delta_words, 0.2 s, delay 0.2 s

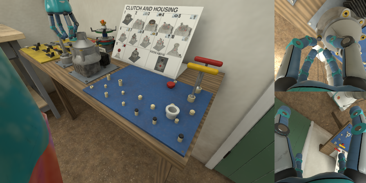R 394 -212 -61, 0 100 0, -68 0 73, 126, tips 0 -73 123, 72 0 123, 0 72 123, -72 0 123. L -281 116 524, -1 100 1, 62 0 78, 29, tips 0 24 124, 18 0 123, 0 -18 124, -17 0 123. Base. Head 47 37. Camera 1089, 0 61 79, 100 0 0

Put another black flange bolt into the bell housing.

R right 0 tipaway 0 L right 28 up 54 near 28 tipaway 0 close 6t500494499i500500499m500500499r500500500 B500500500 E500500
